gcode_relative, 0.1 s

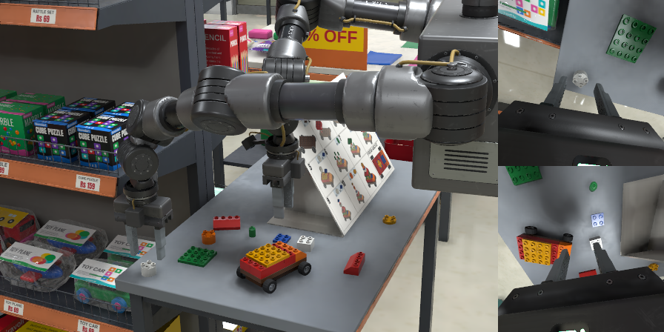R 419 4 111, -1 0 -100, -6 -100 0, 46. L 669 163 52, 0 0 -100, -100 2 0, 51. Base. Camera -15 1354 788, 33 -87 -38, -94 -34 -4

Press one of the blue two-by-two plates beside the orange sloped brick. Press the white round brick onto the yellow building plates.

T1 G91 G1 X3.7 Y-6.2 Z-2.9 A-0.4 B0.0 C6.6 S45.8
